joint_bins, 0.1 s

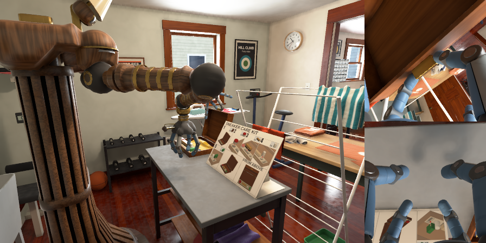R joints 59 89 -109 135 75 -77 39, 475 -222 144, 0 0 -100, 79 62 0, 80, tips 0 -50 178, 49 0 179, 0 50 179, -49 0 179. L joints 23 89 -90 70 67 -66 -44, 974 82 299, 53 -6 -85, 12 99 0, 45, tips 0 33 178, 137 0 165, 0 -32 178, -139 0 164. Torso joints 417. Base. Camera -6 -1088 539, 47 86 -22, 87 -49 -3

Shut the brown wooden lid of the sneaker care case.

128 128 128 128 128 128 128 105 128 128 128 128 128 128 128 128 128 128 128 128 130 129 129 132 129 124 129 39 128 128 128 127 128 129 128 128 128 130 128 130 128 128 128 128
